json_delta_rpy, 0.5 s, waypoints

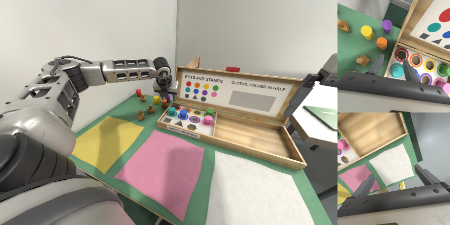R 452 -112 249, 0 0 -100, 0 -100 0, 110. L 549 370 107, 47 17 -87, 35 -94 0, 53. Base. Head 36 36. Camera 111 51 402, 65 48 -59, 59 -81 0

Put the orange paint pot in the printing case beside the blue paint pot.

{"right": {"position": {"x": -0.1, "y": 0.3, "z": 0.1}}, "left": {"position": {"x": 34.9, "y": 62.5, "z": -30.0}, "rotation": {"roll": 0.1, "pitch": 0.0, "yaw": 0.0}}, "base": {"forward": 0.3, "left": 0.0, "turn_left": -0.1}, "head": {"pan": -0.1, "tilt": 0.1}}
